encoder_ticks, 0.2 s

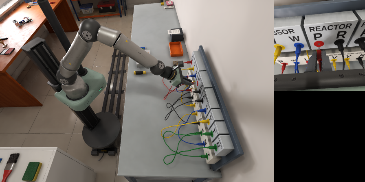R joints -30 37 -9 93 -65 -10 -115, 709 316 1040, 71 41 -57, 51 -86 0, 11. Torso joints 532. Base. Camera 809 -284 1710, -39 48 -79, 84 53 -10
1704,2464,1942,3105,1310,1929,737,11,532,0,0,2048

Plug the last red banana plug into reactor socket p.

1704,2464,1942,3105,1311,1929,737,0,532,0,0,2048
